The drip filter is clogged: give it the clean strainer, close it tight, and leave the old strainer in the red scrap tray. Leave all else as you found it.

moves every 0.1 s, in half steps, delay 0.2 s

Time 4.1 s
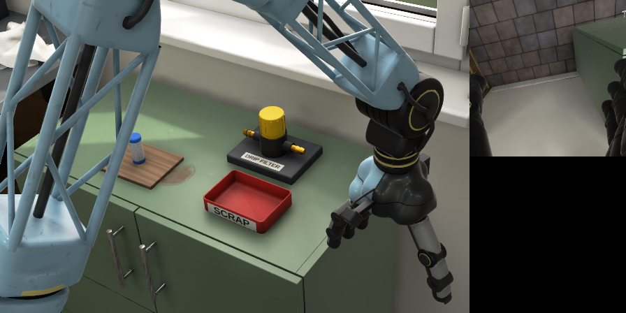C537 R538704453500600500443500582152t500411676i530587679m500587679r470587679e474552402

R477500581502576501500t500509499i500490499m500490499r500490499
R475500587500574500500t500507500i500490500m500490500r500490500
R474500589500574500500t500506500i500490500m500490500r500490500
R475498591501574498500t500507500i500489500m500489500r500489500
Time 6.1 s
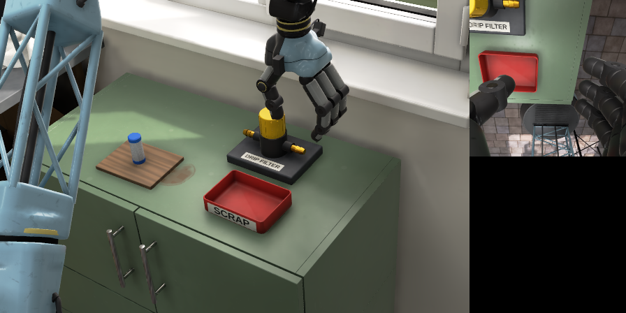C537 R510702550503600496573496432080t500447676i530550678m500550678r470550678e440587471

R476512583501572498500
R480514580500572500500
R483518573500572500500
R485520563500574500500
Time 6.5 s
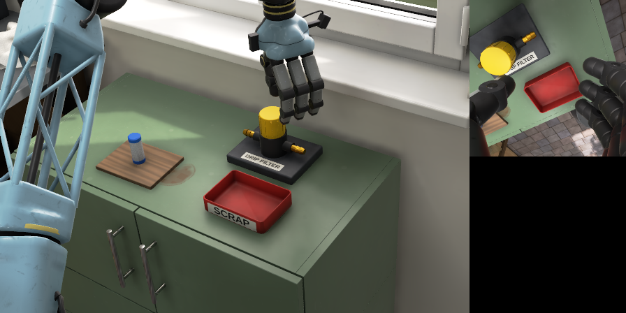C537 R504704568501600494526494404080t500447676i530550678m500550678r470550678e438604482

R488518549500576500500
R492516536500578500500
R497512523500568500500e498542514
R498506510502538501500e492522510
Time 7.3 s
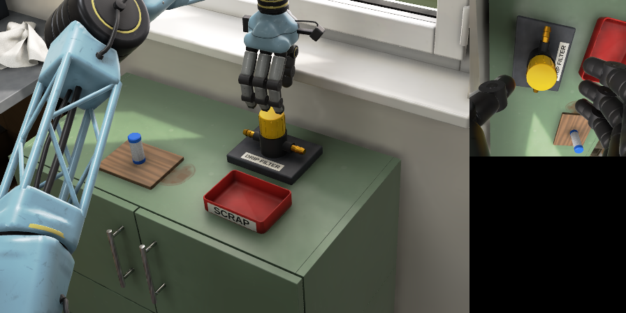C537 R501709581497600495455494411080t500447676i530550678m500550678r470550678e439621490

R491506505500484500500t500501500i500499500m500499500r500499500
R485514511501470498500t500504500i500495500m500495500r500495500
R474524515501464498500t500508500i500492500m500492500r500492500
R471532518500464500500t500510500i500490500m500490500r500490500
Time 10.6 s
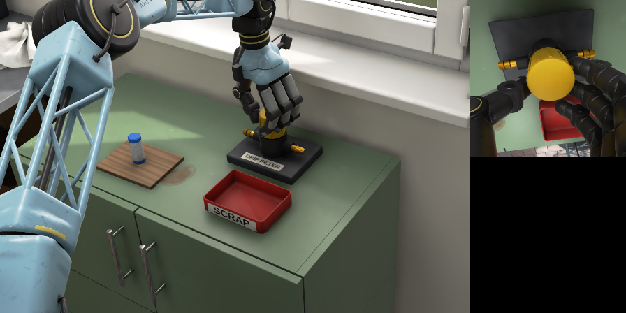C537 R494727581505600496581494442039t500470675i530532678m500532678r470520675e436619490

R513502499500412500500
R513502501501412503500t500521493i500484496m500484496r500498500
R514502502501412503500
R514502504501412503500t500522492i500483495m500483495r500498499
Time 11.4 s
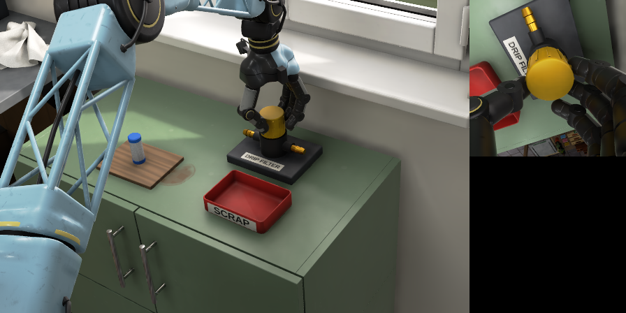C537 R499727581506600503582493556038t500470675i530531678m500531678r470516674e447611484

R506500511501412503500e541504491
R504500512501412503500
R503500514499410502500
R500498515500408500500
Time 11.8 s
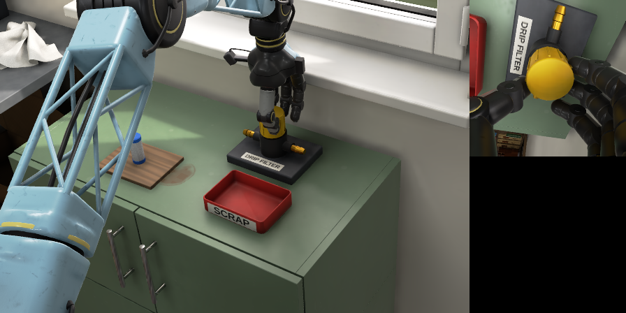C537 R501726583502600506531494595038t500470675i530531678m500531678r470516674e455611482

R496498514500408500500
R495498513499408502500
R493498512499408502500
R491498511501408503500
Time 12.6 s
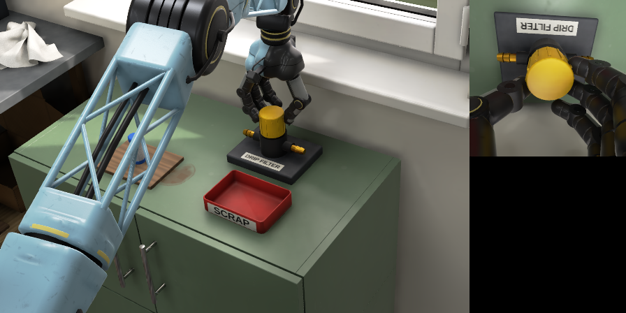C537 R499726588495600503410494543038t500470675i530531678m500531678r470516674e470621481

R488496502499426502500
R491496501500446500500
R494496500500470500500
R498496499
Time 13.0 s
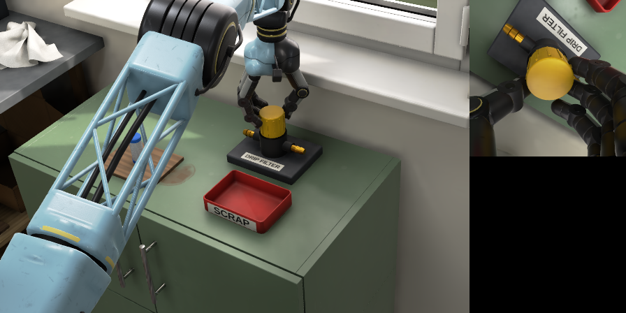C537 R498726588494600500400494493038t500470675i530531678m500531678r470516674e471624482

hold
R500496500500500500500
hold
Rt500520493i500485496m500485496
R500496500500502500500t500509498i500494499m500494499
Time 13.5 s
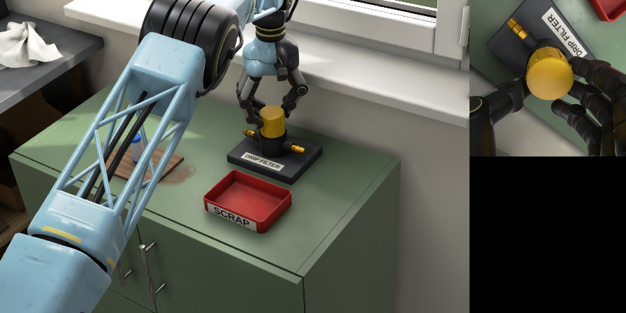C537 R497726588494600499401494484038t500470675i530532678m500531678r470516674e472625482

Rt500499500i500501500m500501500
R500496500500502500500r500501500
Rr500502500
Rt500500499i500500499m500500499
Rt500498500i500502500m500502500r500503501
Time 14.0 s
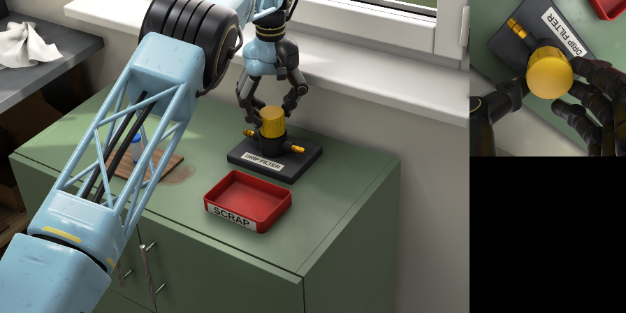C537 R497726588494600499401494486042t500468675i530534678m500533678r470517674e472625482

Rt500494500i500506500m500506500r500509501
Rt500490500i500508500m500508500r500517502
R501500498500514500500t500493500i500505500m500505500r500517502
R503500497503532499500i500501500m500502500r500512502
R506500496506556496500i500498500m500499500
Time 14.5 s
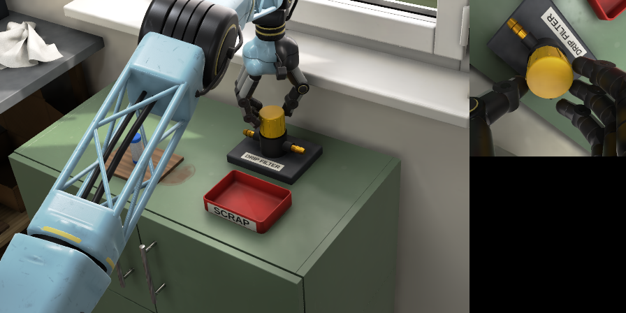C537 R497726588494600499401494487055t500461675i530540678m500539678r470529676e472624482

R510498496510576496500r500503501
R509496493515586495500i500499500
R510496491519588495500e464428483
R507496488519588497500e456434486
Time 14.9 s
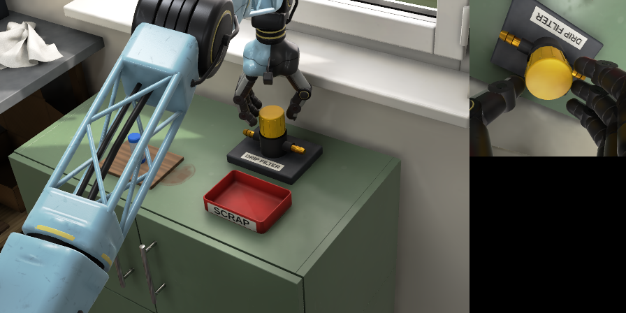C537 R498726588497600505403496524057t500459675i530539678m500539678r470538678e470618480

R505498487516590502500e456450491
R507500488515590506500e456464497
R505500489511590509500
R502498490511590511500
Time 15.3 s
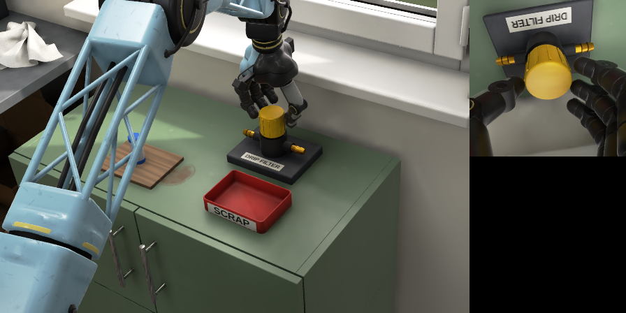C537 R500725586505598518438489578057t500459675i530539678m500539678r470538678e462605477

R500502489510590513500
R499502487508590512500
R496502490508590512500
R493502491505590513500
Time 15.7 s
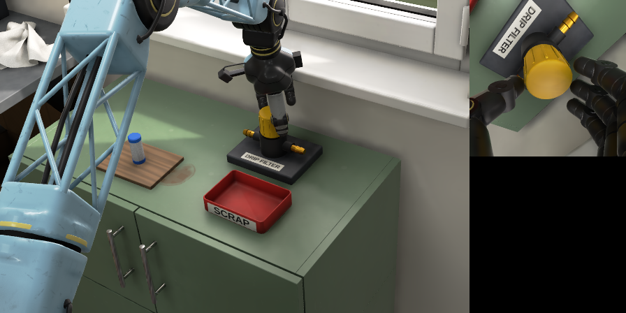C537 R501726584510597521501479598057t500459675i530539678m500539678r470538678e453601478

R492500492501590513500
R493500495496588516500
R491502496493586517500
R493502497489584515500
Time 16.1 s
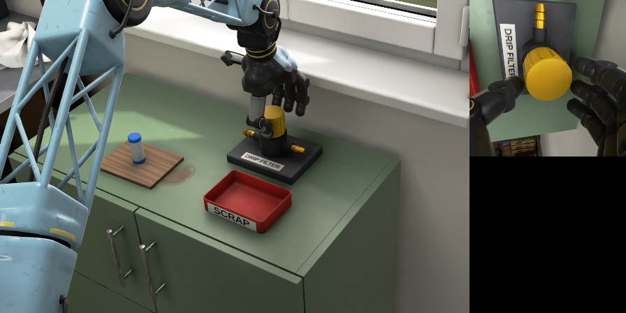C537 R500726582512598517564479574057t500459675i530539678m500539678r470538678e443603481

R489498500491584511500t500500501
R490498502492584508500
R490500502496584505500e481540520
R490502502497584503500e480538518
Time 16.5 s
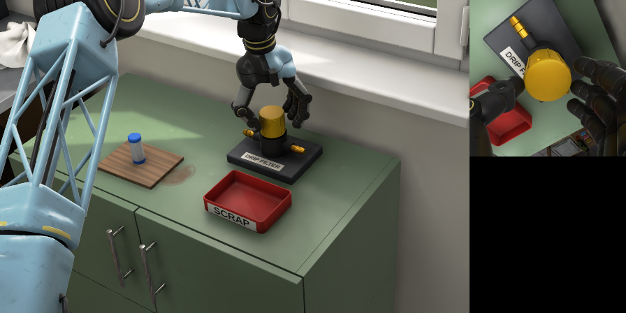C537 R498726581508600503599492514057t500459676i530539678m500539678r470538678e438614487

R490502504499584502500e481532514
R491500505500584500500
R493500506500584500500
R492500508500584500500
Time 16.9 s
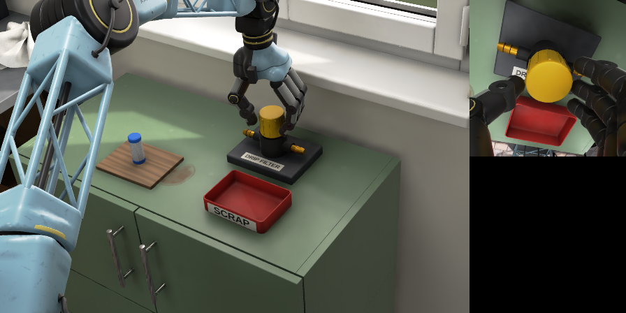C537 R496726582505600498588494453057t500459676i530539678m500539678r470538678e434621490

R494500510500582500500
R495500511498582499500
R500502511500584500500
R500502511500582500500
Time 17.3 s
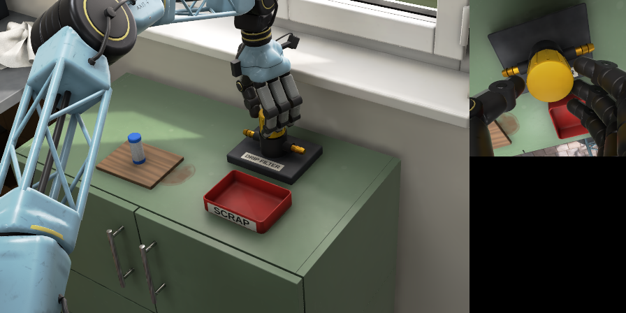C537 R494726583503600495544494410057t500459676i530539678m500539678r470538678e434627492

R501500507500566500500
R500500506500548500500
R502500501500526500500
hold
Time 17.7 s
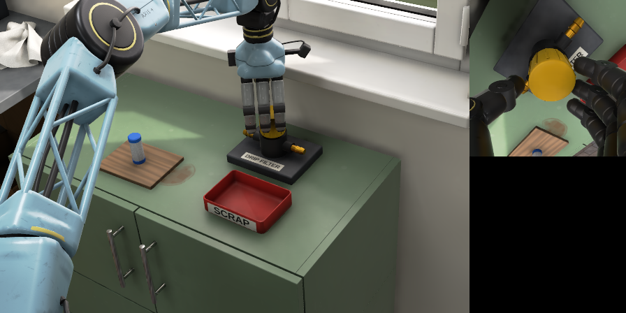C537 R494726585500600494496494400057t500459676i530539678m500539678r470538678e435630493

hold
hold
R500500500500498500500t500502500i500498500m500499500r500498500
Rt500506500i500495500m500495500r500495500
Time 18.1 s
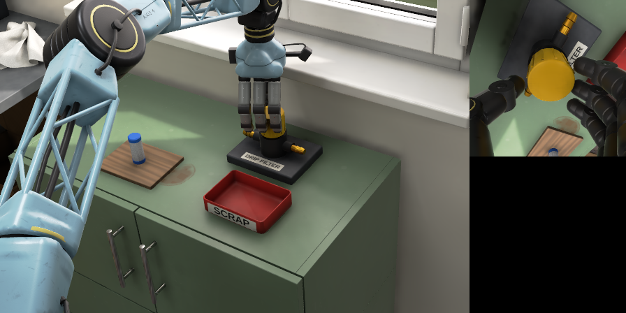C537 R494726585499600494484494401057t500459676i530539678m500539678r470538678e436631493

R500500500500498500500t500509500i500492500m500492500r500492500
Rt500511500i500490500m500489500r500490500
Rt500512500i500501500m500498500r500489500
Rt500505500i500502500m500502500r500488500
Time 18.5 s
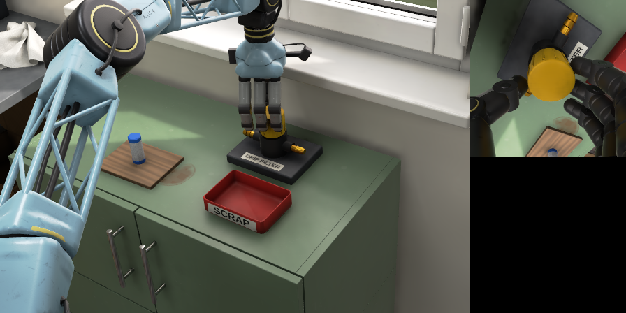C537 R494726585499600494485494401044t500467676i530533678m500534678r470531678e436631493

Rt500506498i500495499m500496499r500499500
Rt500515494i500487497m500488497r500497498
Rt500524490i500482496m500482496r500494496
Rt500527488i500482495m500482495r500491496
Rt500527489i500481495m500481495
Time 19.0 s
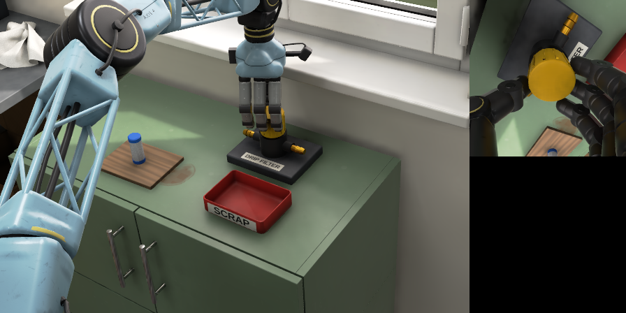C537 R494726585499600494485494401041t500470676i530534678m500534678r470523678e436631493

R501498498502498501500
R502498496502482501500t500526490
R500498494500464500500r500499500e490492498
R501498492500442500500
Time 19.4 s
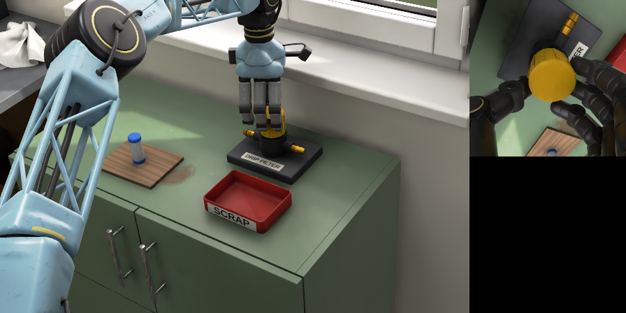C537 R494727586499600494488494401039t500471675i530533678m500534678r470515674e436631493

R503498488502424501500
R505498487502416501500
R507498488502416501500
R509498489502416501500
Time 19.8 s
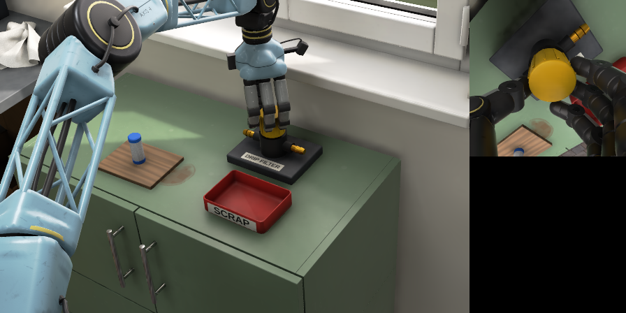C537 R493727584501600494526494404039t500471675i530533678m500534678r470514674e434628493

R511496489502414501500
R512496492500414500500e505472489
R515496495500416500500e509476489
R517498496502416501500e516474487
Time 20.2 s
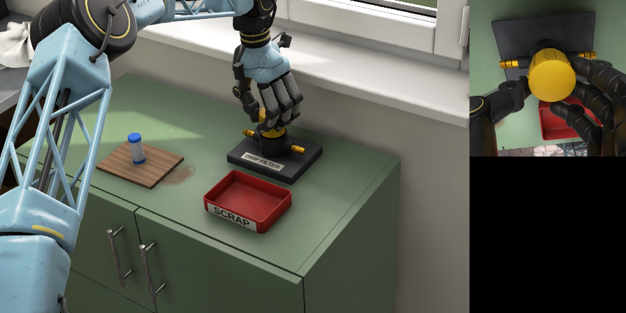C537 R494726582504600496578494437039t500471675i530533678m500533678r470514674e434621490

R518498499502414501500
R519496501502412501500
R518496503502412501500
R519498506502412501500
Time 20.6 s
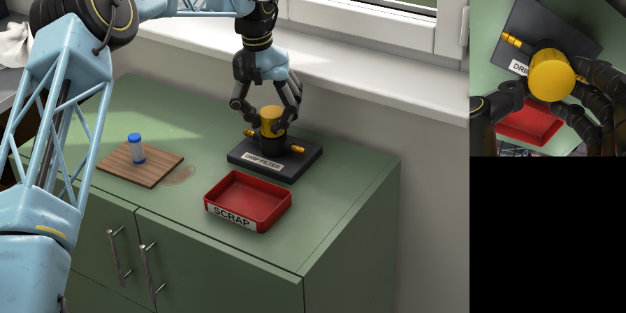C537 R497726580506600500600494504039t500470676i530533678m500533678r470514674e438615487

R518498510500412500500
R515496511500412500500
R514496512502412501500t500528489i500484496m500484496
R512498514502412501500
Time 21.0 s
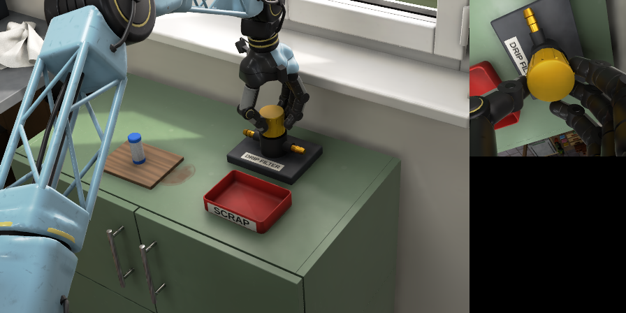C537 R499726581505600503577494564039t500470676i530532678m500532678r470514674e446612485

R511496515502412501500
R508496516502412501500e536510496
R506496518502412501500
R503496519500412500500
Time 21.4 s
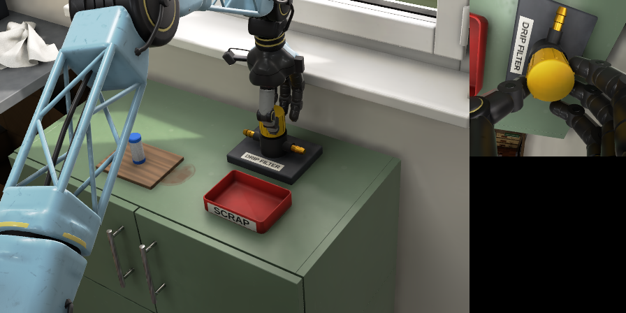C537 R501726582502600506530494595039t500470676i530532678m500532678r470514674e453611483

R501496518500412500500
R499496517502412501500
R495496517501410503500
R493496517499408502500
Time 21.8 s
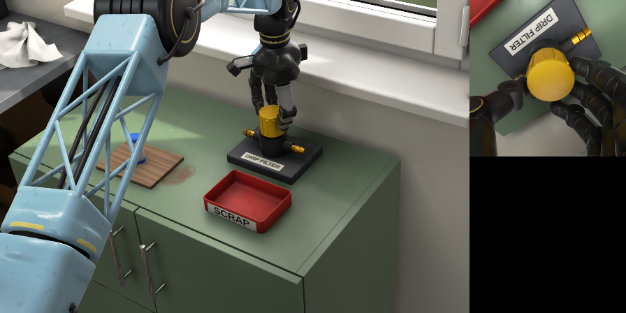C537 R501726585498600505465494594039t500470676i530532678m500532678r470514674e460614482

R492496514500408500500
R488496512502408501500
R487496510502408501500
R488496508502414501500
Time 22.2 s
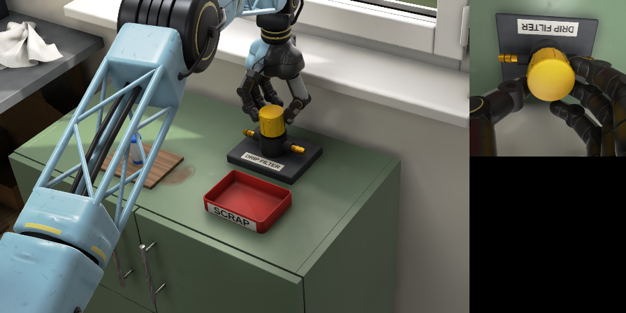C537 R500726587495600502410494543038t500470676i530532678m500532678r470514674e467621482

R490496504500434500500i500482495
R492496503500458500500
R494496504500480500500
R497496503
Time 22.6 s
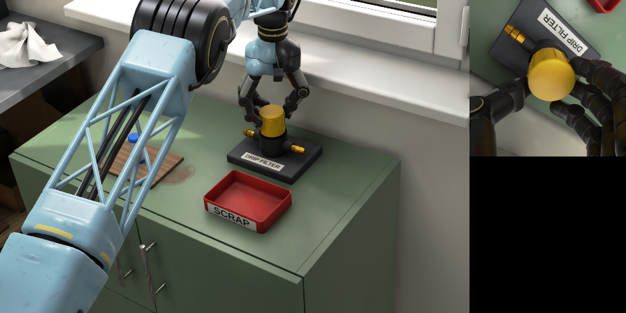C537 R498726588494600500400494493038t500471675i530533678m500532678r470514674e469624482

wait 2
Rt500516495i500489498m500489498
R497496503502502501500t500503499i500498500m500498500
Rt500499500i500501500m500501500r500501500
hold
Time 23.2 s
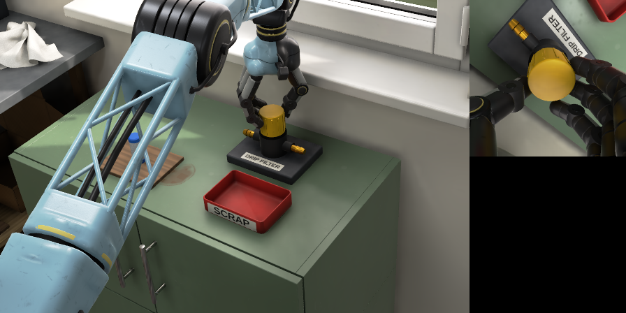C537 R498726588494600499401494484039t500471676i530533678m500533678r470514674e469625483

Rt500500499i500501500m500501500r500502500
Rt500499500m500501500r500502500
Rt500497500i500504500m500504500r500504501
R501500498500504500500t500491500i500508499m500507500r500514502
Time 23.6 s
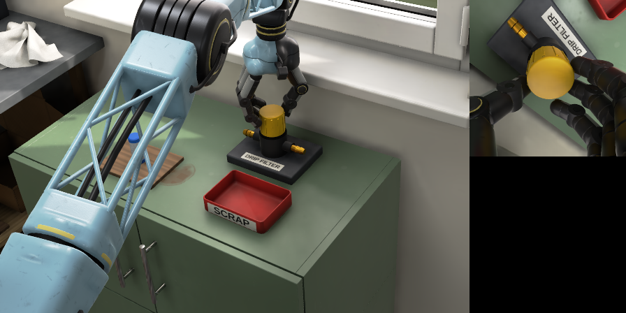C537 R497725589494600500401494485042t500468676i530535679m500534678r470515674e469624482

R503500499501518498500t500490500m500507500r500519503
R505498498501536498500t500493500i500503500m500504500r500517503
R508498497506560496500t500497500i500499500m500501500r500511502
R509498495513578495500i500498500m500499500e476438486
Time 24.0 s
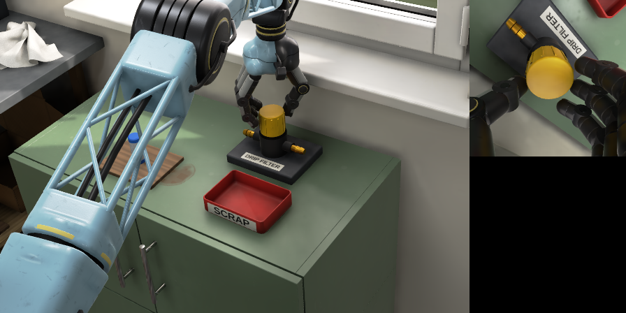C537 R497725588494600500401494490055t500462676i530541678m500540678r470527676e469623482

R508496490517588496500i500497500m500498500e464428483
R509496489519592497500e459432483
R510498487518592499500r500501500
R508498486516592502500
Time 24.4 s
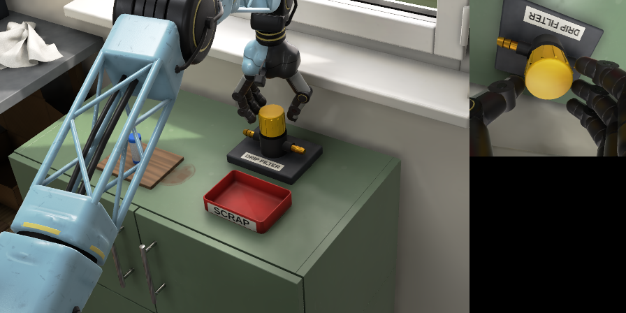C537 R499725588499600510409495542058t500459676i530541678m500540678r470538678e464613480

R503498488515592506500
R503500488511594511500
R502502486510592513500
R499502487508592512500
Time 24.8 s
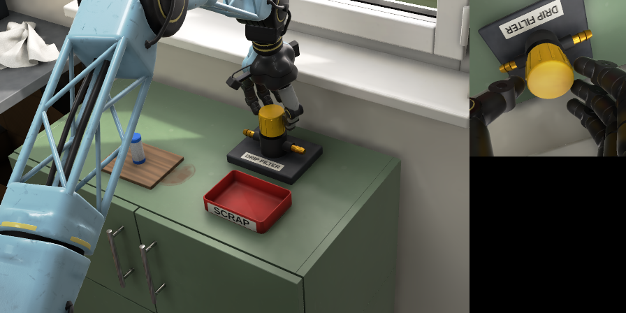C537 R501725585507598520457485589057t500459676i530539678m500539678r470538678e456603478

R496502488508590512500
R493502491508590512500e446506516
R495502491505590513500e446516521
R492500494498588514500
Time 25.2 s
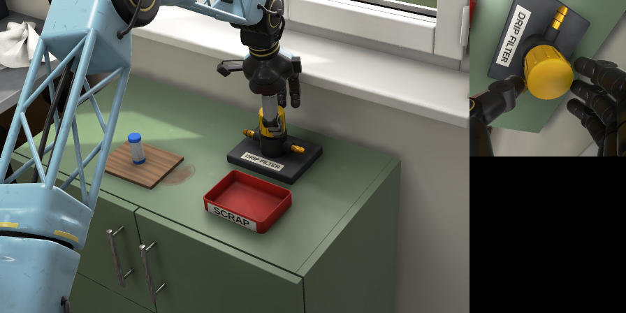C537 R501726582512597520533477592057t500459676i530539678m500539678r470538678e443602480

R493500495495588517500
R493502497491586516500
R492500499490584513500
R488500502491584511500
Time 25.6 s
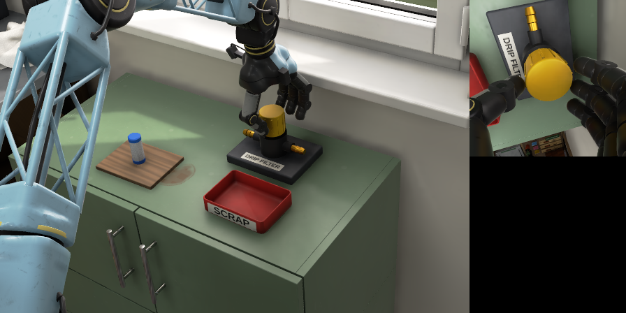C537 R500726581511599513580483558057t500459676i530539678m500539678r470539678e437607484

R489500500492584508500
R491500501496584505500
R490500504499584502500
R491502505500582500500
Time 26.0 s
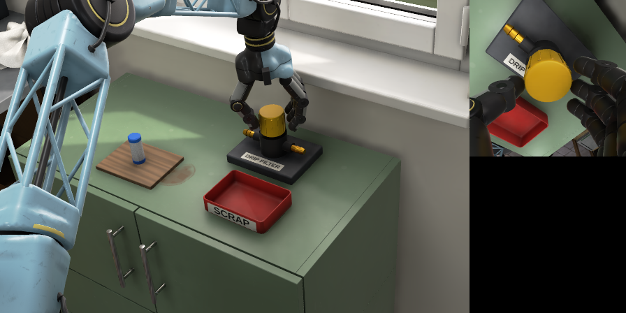C537 R497726581507600501600493500057t500459676i530539678m500539678r470539678e435616488

R491500507500582500500e485534515
R492500508500584500500
R494500508500584500500
R496500509500584500500
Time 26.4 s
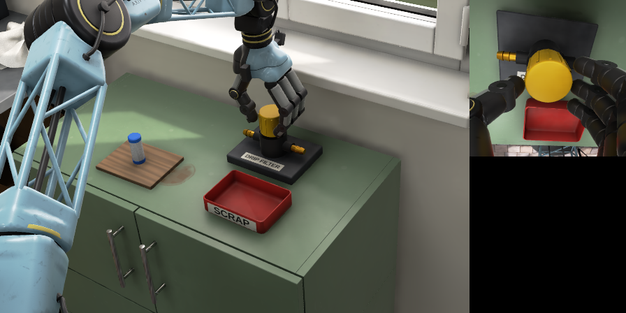C537 R495726582505600497581494442057t500459676i530539678m500539678r470539678e432622491

R498500510500584500500
R498502510500584500500
R501500509500576500500
R501500507499560502500
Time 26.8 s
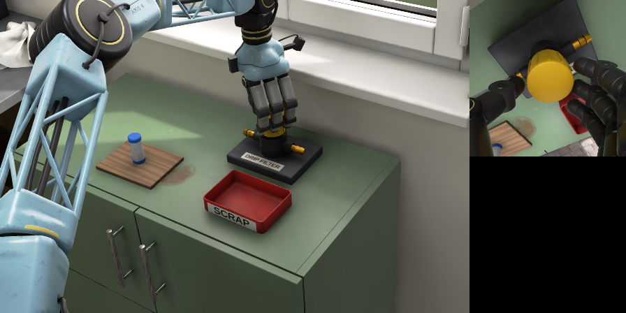C537 R494726584502600495531494405057t500459676i530539678m500539678r470539678e432628493

R502500505500538500500
R501500503500518500500
hold
hold
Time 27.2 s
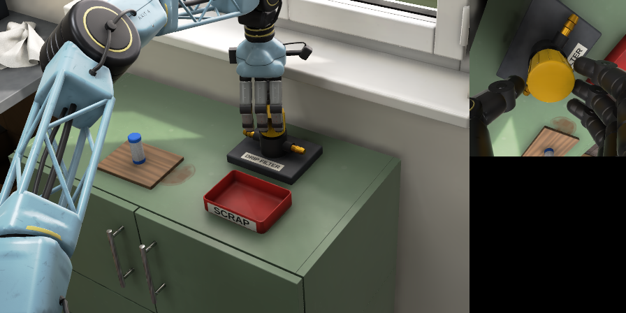C537 R494726585499600494486494401057t500459676i530539678m500539678r470539678e434632494

R501500498500496500500t500501500i500498500m500498500r500499500
Rt500505500i500495500m500495500r500496500
Rt500508500i500492500m500491500r500492500
Rt500511500i500490500m500489500r500490500
